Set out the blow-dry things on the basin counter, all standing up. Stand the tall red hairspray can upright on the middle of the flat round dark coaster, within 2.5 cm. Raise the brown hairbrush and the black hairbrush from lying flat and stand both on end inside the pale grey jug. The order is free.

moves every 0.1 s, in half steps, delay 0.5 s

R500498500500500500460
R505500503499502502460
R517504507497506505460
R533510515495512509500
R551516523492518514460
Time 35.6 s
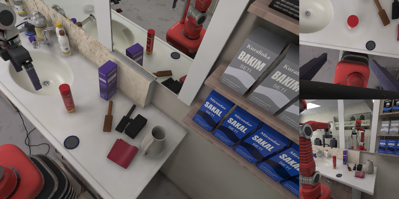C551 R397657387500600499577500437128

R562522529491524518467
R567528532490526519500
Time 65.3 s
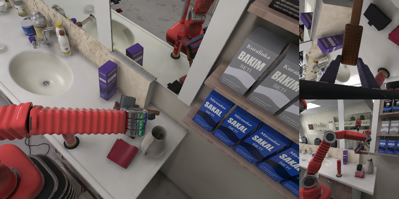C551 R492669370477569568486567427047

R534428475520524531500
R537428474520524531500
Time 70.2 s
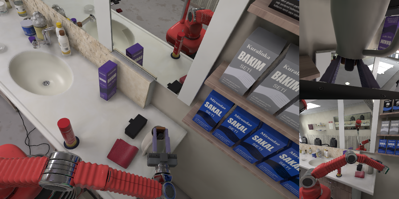C551 R545697361499495600400499499047

R498496499
R500486496
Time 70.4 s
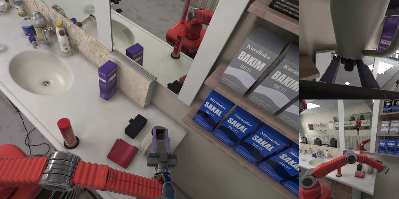C551 R545697361499495600400499499047

R501472489
R499452481
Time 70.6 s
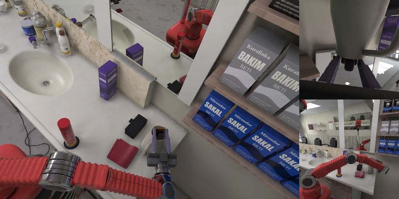C551 R545697361499495600400499499055

R499436472500500500520
R500426462
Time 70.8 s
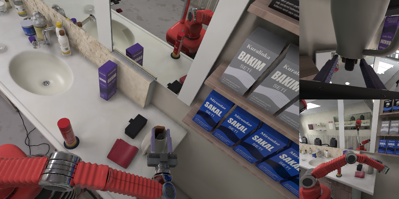C551 R545697361499495600400499499064

R500424454
R500426445
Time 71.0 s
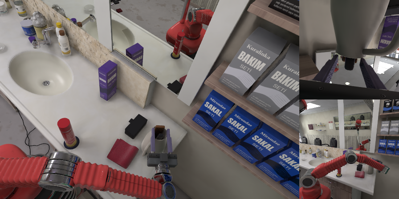C551 R545696360499495600400499499064

R500434441
R499452452
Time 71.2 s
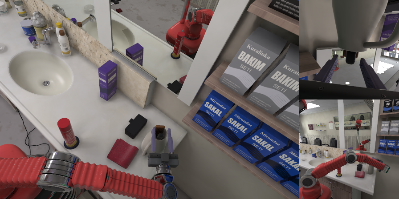C551 R545691359499495600400499499064

R499468468
R499482486
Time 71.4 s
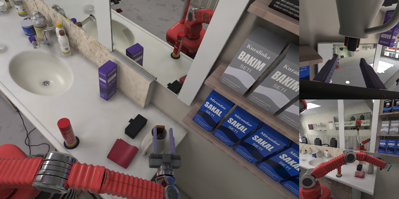C551 R545686356499495600400499499064

hold
hold
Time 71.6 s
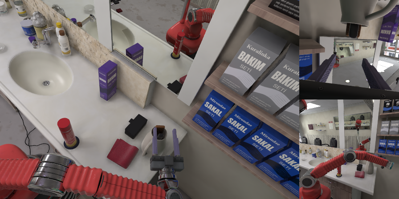C551 R546676349499495600400499499082

hold
hold
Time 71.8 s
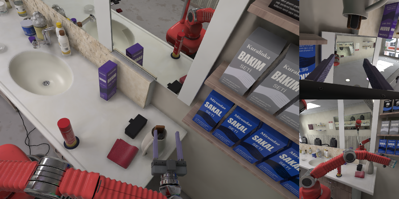C551 R545670343499495600400499499084

hold
hold
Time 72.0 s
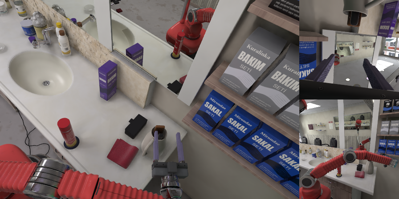C551 R545669341499495600400499499084

R501498498
hold
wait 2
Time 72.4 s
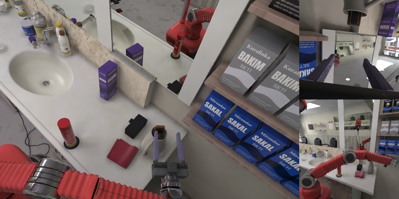C551 R545668341499495600400499499084

hold
hold
hold
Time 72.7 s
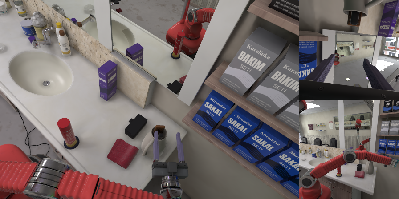C551 R546668341499495600400499499084

hold
hold
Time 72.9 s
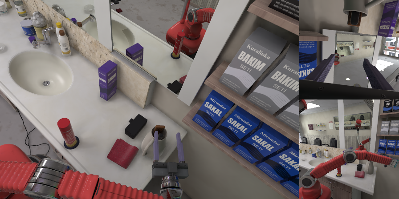C551 R546668341499495600400499499084

hold
hold
